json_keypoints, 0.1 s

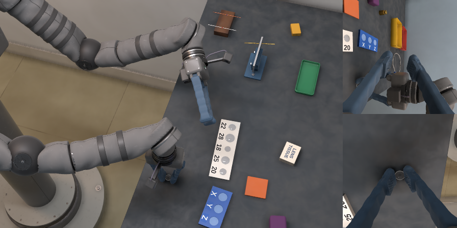R 647 41 814, 0 0 -100, -97 -23 0, 14. L 714 174 988, 56 -78 -27, -8 -38 92, 28. Camera 965 -454 2169, -25 44 -86, 91 42 -5
{"right": {"points": [646.7, 40.5, 933.8, 663.7, 44.5, 813.8, 630.1, 36.6, 813.8]}, "left": {"points": [647.1, 267.6, 1021.1, 712.2, 164.4, 1010.5, 716.1, 182.6, 966.2]}}

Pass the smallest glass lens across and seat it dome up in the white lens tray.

{"right": {"points": [646.6, 32.3, 938.5, 662.5, 44.0, 819.1, 631.3, 37.3, 818.5]}, "left": {"points": [647.3, 267.8, 1019.9, 712.4, 164.6, 1010.3, 716.3, 182.4, 965.8]}}
